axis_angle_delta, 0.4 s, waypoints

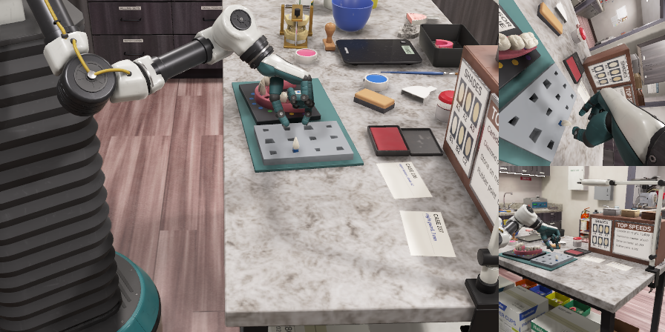R 410 -552 90, -15 -45 -88, 90 -42 7, 13, tips 15 27 124, 15 67 126, 7 44 74, -10 40 66, -22 39 60. Base. Camera -281 -1456 706, 46 71 -54, 84 -54 1

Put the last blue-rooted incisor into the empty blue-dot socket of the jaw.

position: -0.3 -1.1 -1.0; rotation: -0.92 0.31 -0.24 2.1; gripper: 1.3; thumb: 0.0 -0.1 0.0; index: 0.0 0.0 0.0; middle: 0.0 0.0 0.0; ring: 0.0 0.0 0.0; little: 0.0 0.0 0.0
base: 0.0 0.0 0.0
